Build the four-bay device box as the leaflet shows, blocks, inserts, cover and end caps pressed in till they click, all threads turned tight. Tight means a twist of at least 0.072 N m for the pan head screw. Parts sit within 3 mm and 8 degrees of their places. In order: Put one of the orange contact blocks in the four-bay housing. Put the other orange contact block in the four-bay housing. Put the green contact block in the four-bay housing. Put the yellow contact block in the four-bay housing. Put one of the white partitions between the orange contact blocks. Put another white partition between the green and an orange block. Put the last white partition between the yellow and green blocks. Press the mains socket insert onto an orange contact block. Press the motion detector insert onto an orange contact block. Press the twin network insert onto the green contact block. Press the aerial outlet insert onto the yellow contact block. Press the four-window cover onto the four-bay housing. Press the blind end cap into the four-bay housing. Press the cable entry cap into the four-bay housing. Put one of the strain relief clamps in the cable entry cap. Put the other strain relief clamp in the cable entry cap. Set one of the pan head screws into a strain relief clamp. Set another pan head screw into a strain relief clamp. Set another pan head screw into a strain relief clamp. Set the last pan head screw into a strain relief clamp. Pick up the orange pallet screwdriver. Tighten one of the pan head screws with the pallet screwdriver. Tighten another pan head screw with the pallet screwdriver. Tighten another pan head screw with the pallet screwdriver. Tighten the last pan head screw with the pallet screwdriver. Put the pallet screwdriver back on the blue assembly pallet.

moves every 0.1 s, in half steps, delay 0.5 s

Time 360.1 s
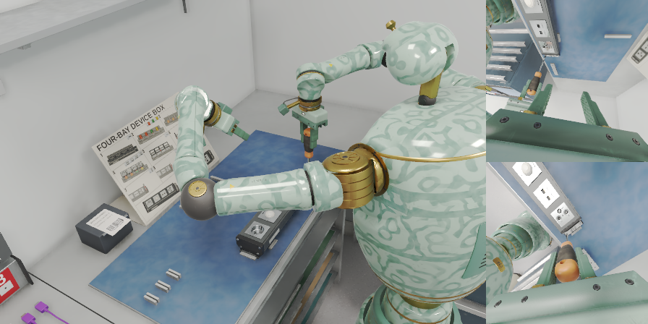C535 R535680524500600501447499585032e601623553 L482663515549574545433500574055e463647423

R504502499497618500500
R506502497499618501500
R504502499497616500500
R503502497497616500500
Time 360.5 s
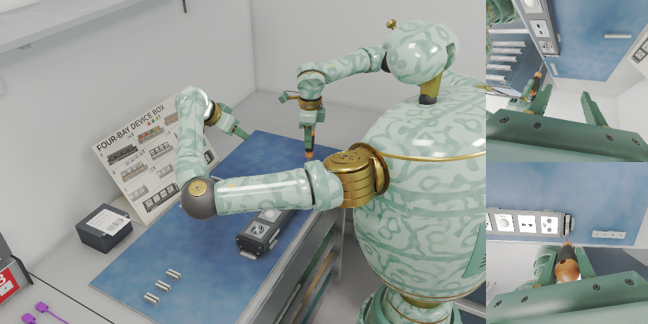C535 R536680524499600500538500593032e601627554 L482663515549574545433500574055e463646423

R503502497497616500500
R503502497497618500500
R503502497497616500500e493536499
R503502497497610500500
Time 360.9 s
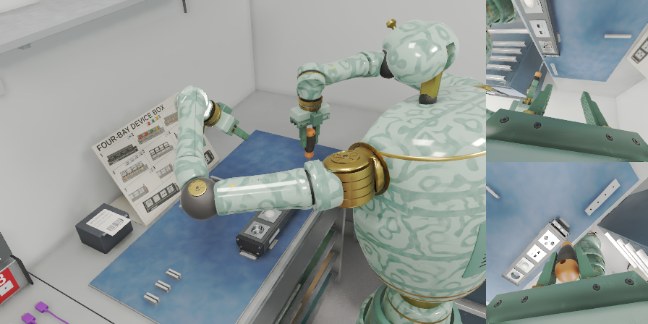C535 R536680524499600501594500534032e601632555 L482663515549574545433500574055e463646423

R503502497497570500500
hold
R500502497499504499500
hold
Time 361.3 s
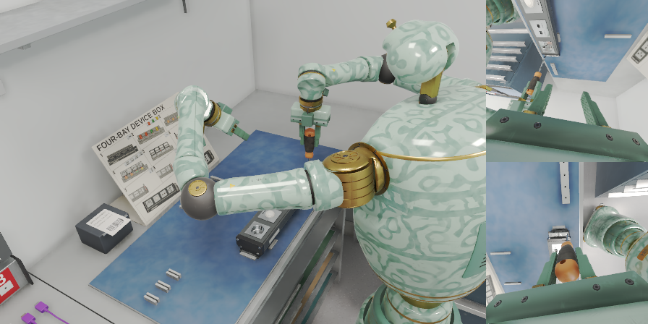C535 R536680524499600501588501453032e600637555 L482663515549574545433500574055e463646423

hold
R500496497
R501490499497492500500
R503490500497454500500
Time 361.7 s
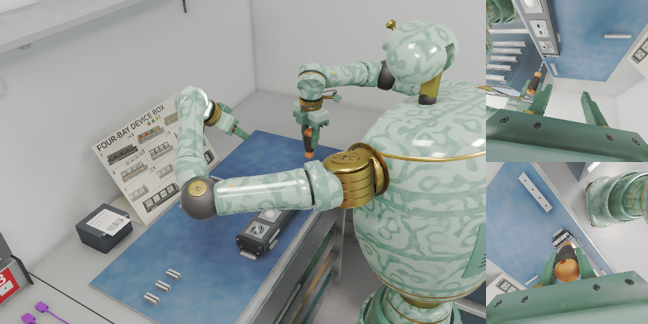C535 R536680524499600501553501415032e600641555 L482663515549574545433500574055e463646423

R501494499500412500500
R499498501500390500500
R499498501500384500500
R499498501500386500500
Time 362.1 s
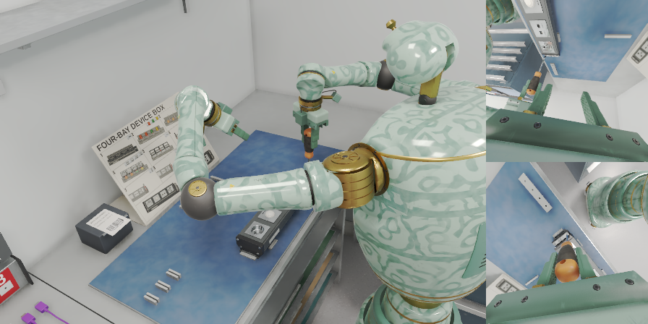C535 R536680524500600501553501415032e599641555 L482664515549574545433500574055e463647423

R503498500501384501500
R500498500500384500500e506480500
R500498500500386500500
R499498501500384500500
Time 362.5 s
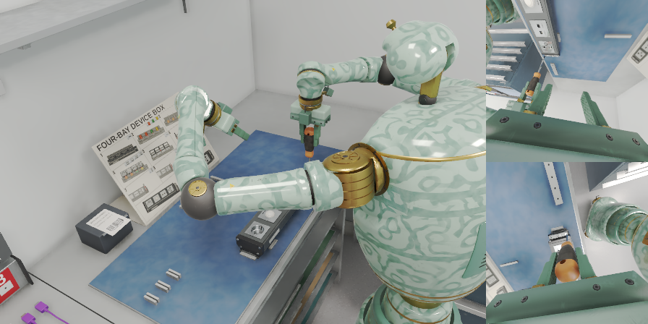C535 R536679524500600500589500454032e600636555 L482663515549574545433500574055e463646423

R497498500500386500500
R499498499500384500500
R500498497500386500500
R501498499500386500500e506488500
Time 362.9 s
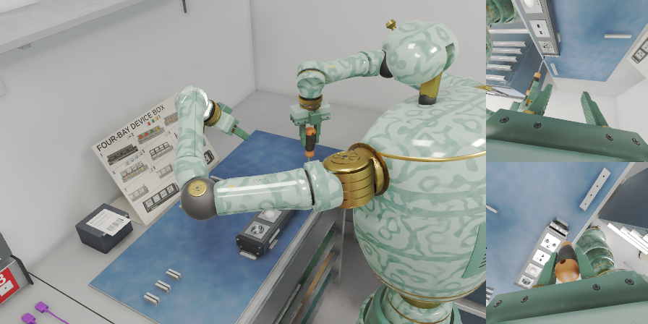C535 R536679524500600500594500535032e601631555 L482663515549574545433500574055e463646423

R501498499500386500500
R500498497500386500500
R499498499500384500500
R501498499500384500500
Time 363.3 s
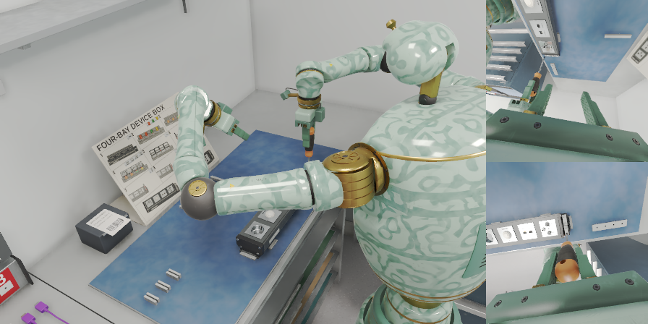C535 R535679524501600500537500593032e601626554 L482663515549574545433500574055e463646423

R501498499500384500500
R501498499500386500500
R503498497500386500500
R503498497500386500500
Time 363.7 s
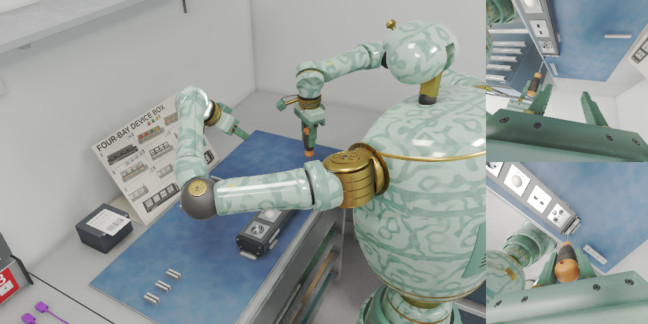C535 R535679524500600500456500590032e601623553 L482663515549574545433500574055e463646423

R503498500500384500500e501494499
R503498500500386500500
R503500500500394500500
R500506497501430499500
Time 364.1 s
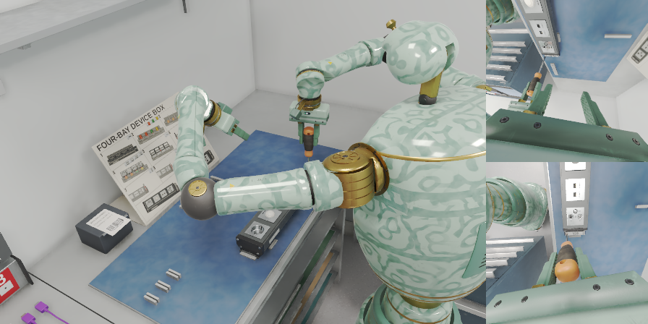C535 R535679524500600500404500527032e601619552 L482663515549574545433500574055e463646423

R499510499501480499500
R500508500500538500500
R501504499500582503500
R501504501499602501500
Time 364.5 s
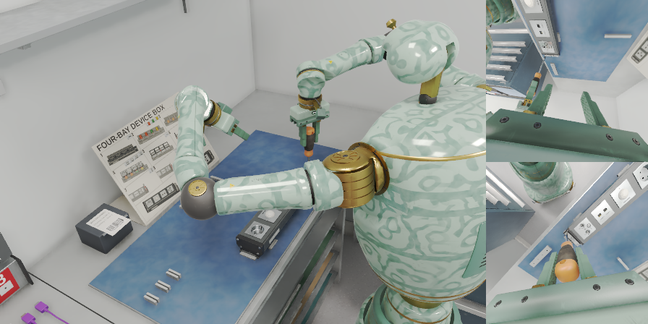C535 R536679524500600500415500447032e602617552 L482663515549574545433500574055e463646423

R501502501499606501500
R499502499500608500500
R500502500500608500500e496520504
R500502500500608500500
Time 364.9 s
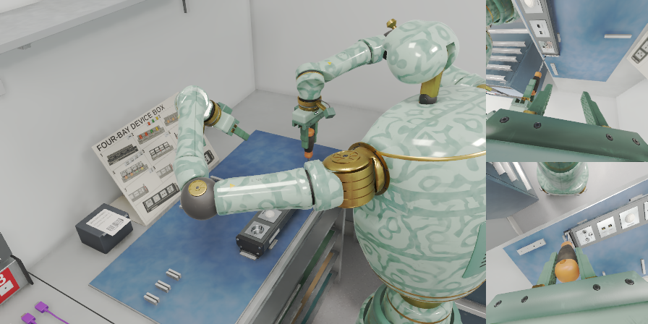C535 R536680523501600500427501432032e601617551 L482663515549574545433500574055e463646423

R501502501499608501500
R500502500500608500500
R501502499500608500500
R501502499500608500500
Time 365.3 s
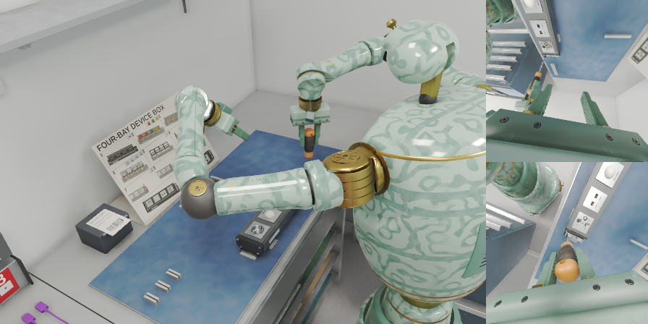C535 R536681524500600500400500499032e601619552 L482663515549574545433500574055e463646423

R504502501499606501500
R503502503497608500500
R504502501497608500500
R503502500499608499500e500526506
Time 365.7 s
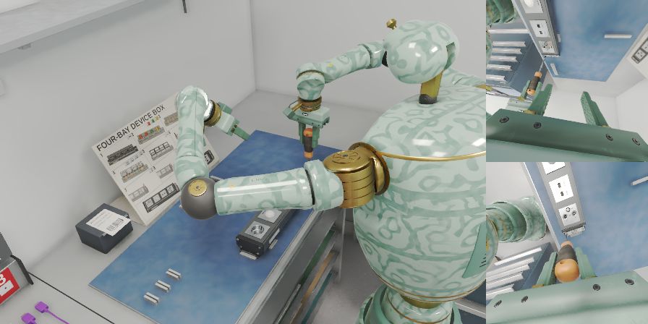C535 R535681524500600500428500569032e601622553 L482663515549574545433500574055e463646423

R501502499499606499500
R501502499499606499500
R501502499499608499500
R506502497499610501500
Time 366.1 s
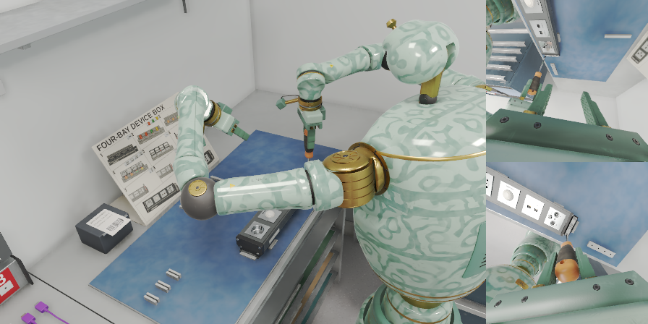C535 R535681524499600500496500600032e601625554 L482663515549574545433500574055e463646423

R506502497499610501500
R504502499497608500500
R503502497497602500500
R503502497497568500500
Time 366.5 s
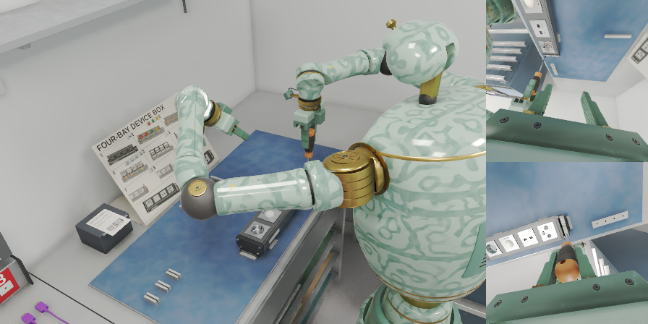C535 R535681524500600500559500581032e601629554 L482663515549574545433500574055e463646423

hold
hold
hold
R500502497499488499500 L521500513
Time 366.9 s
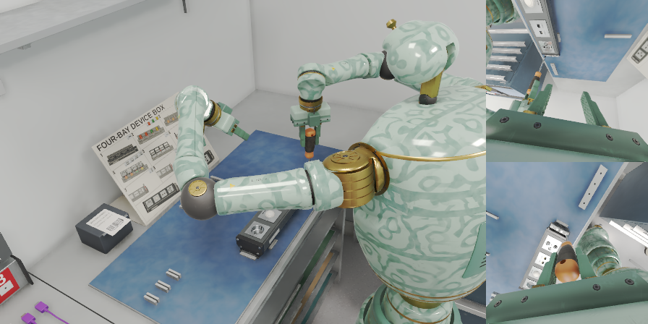C535 R536680524499600501600500508032e601633555 L482663515549574545433500574055e463646423

R500500497499474499500e500502500 L544502527
R503492500497478500500 L553502534
R503478500 L553502534
R501458499 L554502532
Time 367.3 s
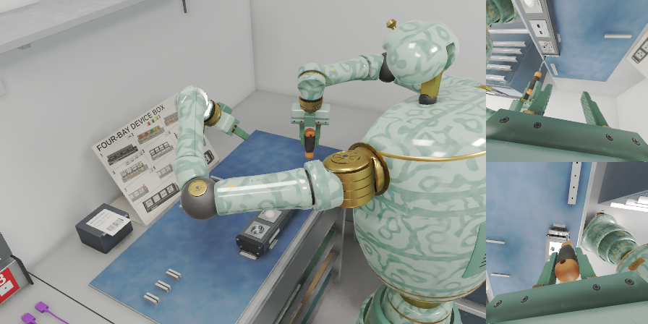C535 R536680524499600501598501480032e601635555 L482663515549574545433500574055e463646423

R499448499500498500500 L554502532
R500458506497486503500 L554502532
R503476511494470508500 L553502534
R501488524490446515500 L553502534
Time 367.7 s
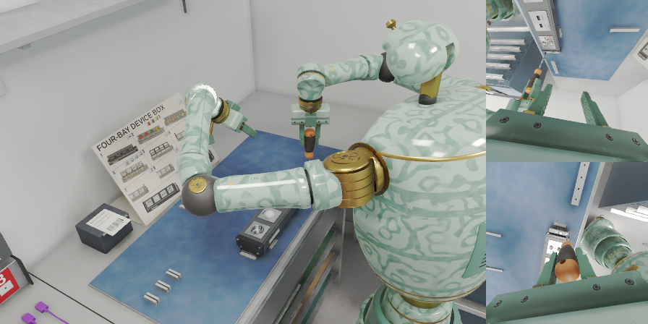C535 R536680524500600501600500493032e601635555 L489664520549574545433500574055e463647427

R501492530490426521500 L552502533
R501496535490418527500 L554502532
R501496533493416530500 L555502533500500500500
R503498534496418532500 L555502533
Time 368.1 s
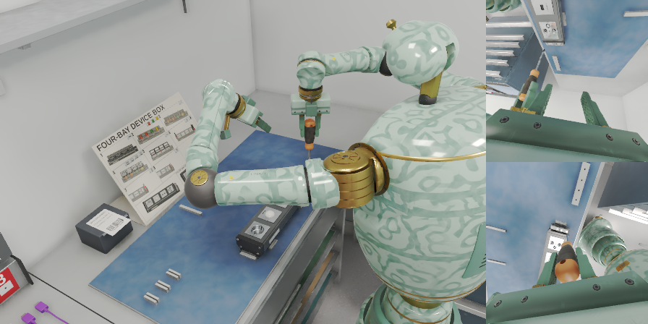C535 R536672524499600499600501497032e601629555 L500665527549574545433500574055e464648435

R501496535498420535500 L552502533
R503498534503420540500e544536519 L552502533500500500500
R505498534505422542500 L549502530
R503498537507422544500 L532502519
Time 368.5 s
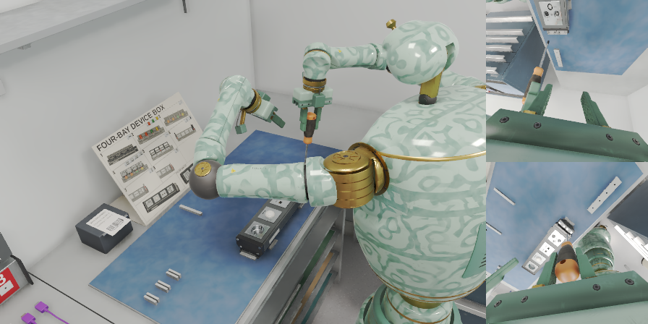C535 R536670529489599490592513536032e610631560 L510665533549574545433500574055e465649444

R501494535511424545500
R501494533514428548500
R503494531517430551500
R503496534518432552500 L501498499
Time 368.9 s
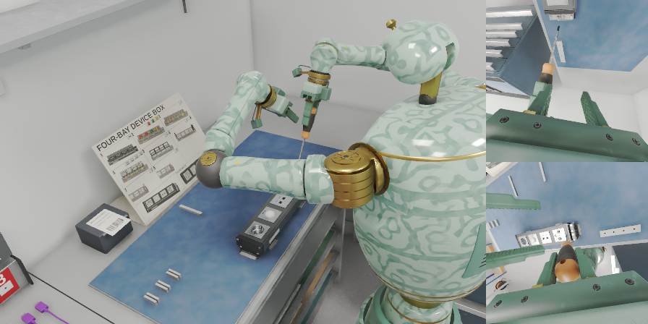C535 R536669538473593475543534583032e619637564 L523666541550574545433500574055e469649454

R504498533518438552500
R503496525515454541500
R503498514511472528500
R501498507506486514500
